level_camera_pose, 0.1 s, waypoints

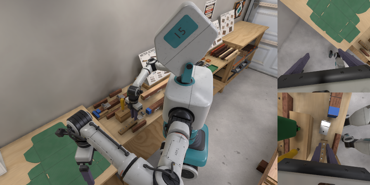R -40 957 850, 0 100 0, 70 0 -72, 21. L -184 662 339, 0 100 0, -2 0 100, 128. Base. Camera 1020, 0 64 77, 100 1 0
R490739463500600500570500428021 L454666335500600500498500600128 B500500500

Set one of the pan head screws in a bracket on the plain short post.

R490745463500600500570500428021
